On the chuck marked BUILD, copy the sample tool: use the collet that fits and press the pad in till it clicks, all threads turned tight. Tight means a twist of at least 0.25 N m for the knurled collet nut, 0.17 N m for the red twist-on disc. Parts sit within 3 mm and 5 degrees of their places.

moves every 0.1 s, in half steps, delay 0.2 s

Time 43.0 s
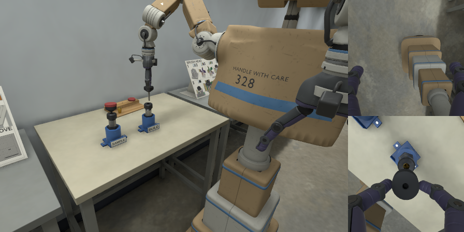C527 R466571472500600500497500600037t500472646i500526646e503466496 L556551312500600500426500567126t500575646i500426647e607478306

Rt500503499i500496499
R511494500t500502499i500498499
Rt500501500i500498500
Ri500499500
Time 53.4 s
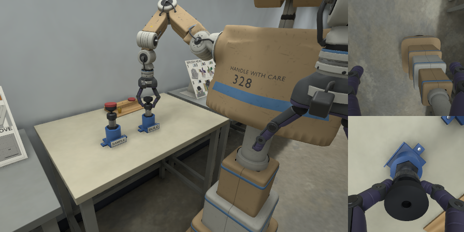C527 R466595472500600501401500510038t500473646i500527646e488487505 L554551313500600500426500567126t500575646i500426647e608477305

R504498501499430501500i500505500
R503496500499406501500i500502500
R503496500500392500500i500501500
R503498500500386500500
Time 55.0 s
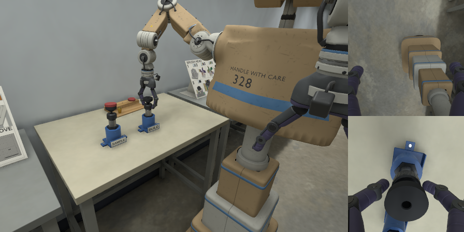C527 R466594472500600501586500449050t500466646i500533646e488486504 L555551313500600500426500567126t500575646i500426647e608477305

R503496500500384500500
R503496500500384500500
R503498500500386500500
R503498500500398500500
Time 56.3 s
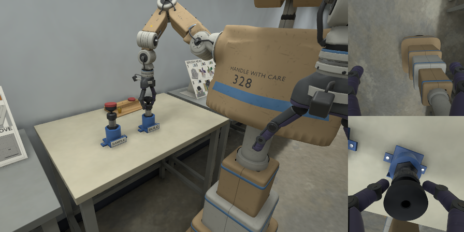C527 R466595472500600501547500588049t500467646i500532647e487485504 L554551313500600500426500567126t500575646i500426647e608477305

Rt500499500i500495500
Rt500502499i500497499
Rt500506498i500491497
Rt500512497i500486496
R503496500500506500500t500512497i500484495
R501496499499534501500
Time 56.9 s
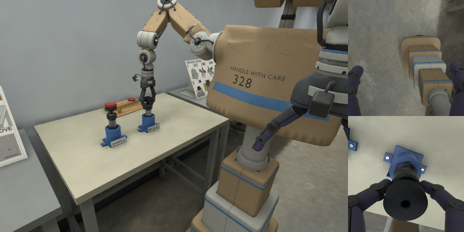C527 R466595472500600501547500588040t500471646i500527647e487485504 L555551313500600500426500567126t500575646i500426647e608477305

R501496499499568501500t500511497
R501496499499594501500
R503496500500608500500
R503496500500616500500
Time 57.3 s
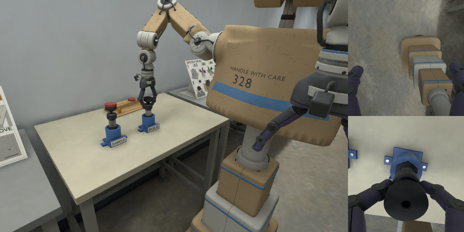C527 R466595472500600500566500575037t500473646i500527646e488485504 L554551313500600500426500567126t500575646i500426647e608477305

R503498500500616500500
R503496500500618500500
R503496500500618500500
R503496500500618500500
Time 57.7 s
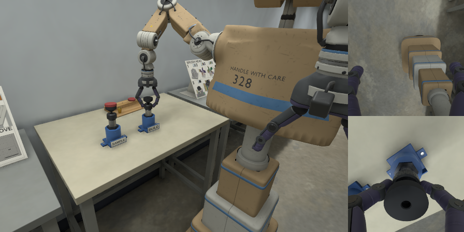C527 R466595472500600500600500505037t500473646i500527646e488485504 L554551313500600500426500567126t500575646i500426647e607477305

R503496500500616500500
R503496500500618500500
R503496500499618501500
R503496500499616501500
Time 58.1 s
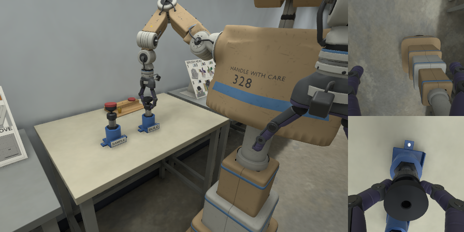C527 R466595472500600500578500438037t500473646i500527646e488486504 L554551313500600500426500567126t500575646i500426647e608477305

R503496500500618500500
R503498500500616500500
R503498500500620500500
R503496500500618500500e500510506
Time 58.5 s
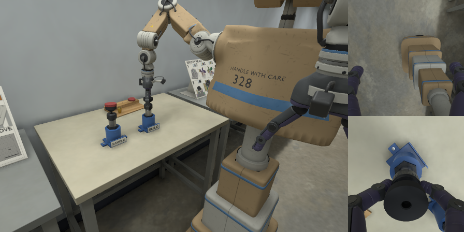C527 R466595472500600500497500400037t500473646i500527646e488486505 L555551313500600500426500567126t500575646i500426647e608477305

R503496500500618500500
R503496500500618500500
R503496500500616500500
R503496500500604500500
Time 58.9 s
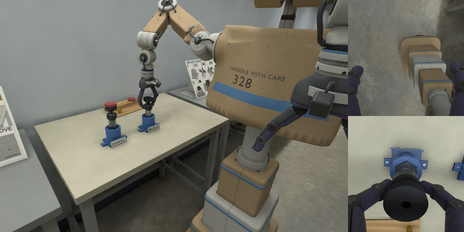C527 R466595472500600500424500435037t500473646i500526646e488487506 L554551313500600500426500567126t500575646i500426647e607478305

R503496500499584501500
R503496500499552501500
R503496500500520500500
hold
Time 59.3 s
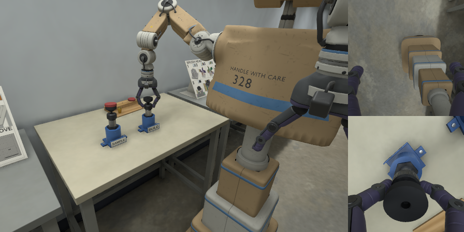C527 R466595472500600500400500495037t500473646i500526646e488488506 L554551313500600500426500567126t500575646i500426647e608478305

R503496500500500500500
Rt500508498i500488497
Rt500503499i500496499
R503496500500496500500t500499500i500501500
R503496500500492500500t500497500i500503500
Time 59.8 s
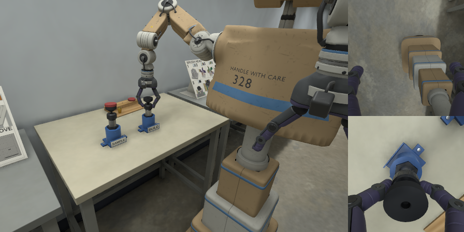C527 R466595472500600500401500511037t500473646i500527646e488488506 L554551313500600500426500567126t500575646i500426647e608478305

R503496500500484500500t500496500i500504500
R504498501500456500500
R504498501500424500500
R504498501500400500500t500499500i500502500
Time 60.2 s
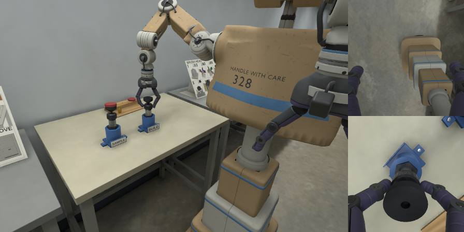C527 R465595472500600500400500505043t500469646i500529646e488488506 L554551313500600500426500567126t500575646i500426647e608478305

R504496501500384500500t500499500
R504496501500378500500
R503496500500378500500
R503498500499376501500
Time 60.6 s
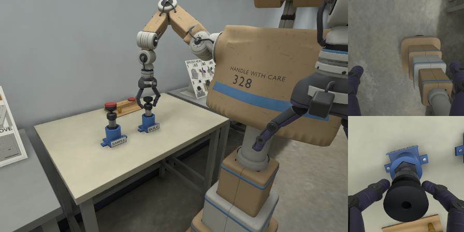C527 R466595472500600500418500443048t500467646i500532646e488487506 L554551313500600500426500567126t500575646i500426647e608478305

R501498501499376501500
R501496501500378500500
R503496500501376501500
R503498500501376501500
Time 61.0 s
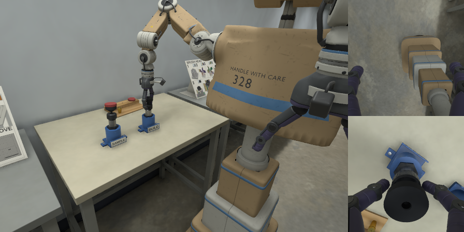C527 R466595472500600499489499401049t500467646i500532646e488487505 L554551313500600500426500567126t500575646i500426647e608478305

R503498500500376500500
R503496500500378500500
R503496500500380500500
R504496501500376500500
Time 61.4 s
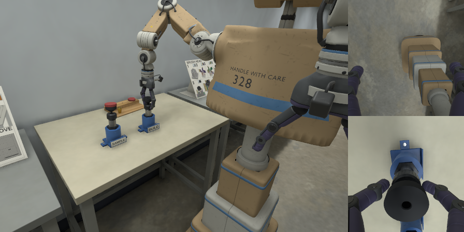C527 R465595472500600500570500429049t500467646i500532646e488486505 L554551313500600500426500567126t500575646i500426647e608478305

R503498500500380500500
R503498500499378501500
R503498500499378501500
R503496500500376500500
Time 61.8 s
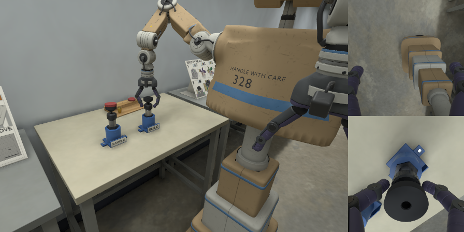C527 R466595472500600500600500507049t500467646i500532646e488486504 L554551313500600500426500567126t500575646i500426647e608478305

R503496500501378501500
R504496499500378500500
R506498500500380500500
R504498501500394500500
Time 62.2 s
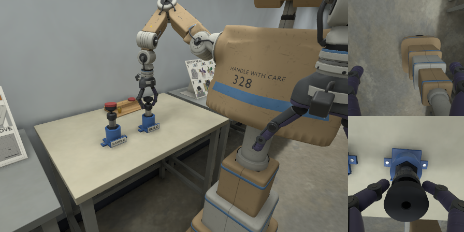C527 R465595472500600500560500580049t500467646i500532646e487485504 L554551313500600500426500567126t500575646i500426647e608478305

R501496501499410501500
R501496501499444501500
hold
hold
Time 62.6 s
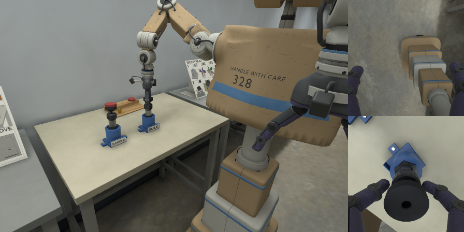C527 R466595472500600500488500599049t500467646i500532646e487485504 L554551313500600500426500567126t500575646i500426647e608478305

hold
Rt500504500i500496500
hold
Rt500504500i500496500
Rt500504500i500496500
